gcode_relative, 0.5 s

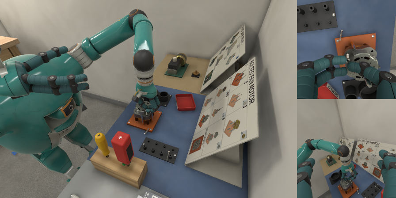R 386 -55 1213, 53 84 -9, 83 -54 -16, 126, tips 0 -75 146, 12 74 147, -12 74 147. L 475 150 900, -1 0 -100, -98 20 1, 0, tips 0 10 129, 12 -8 131, -12 -5 129. Base. Camera 697 -286 1387, -33 68 -66, 92 39 -6

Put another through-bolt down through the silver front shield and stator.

T2 G91 G1 X-0.5 Y1.1 Z-9.6
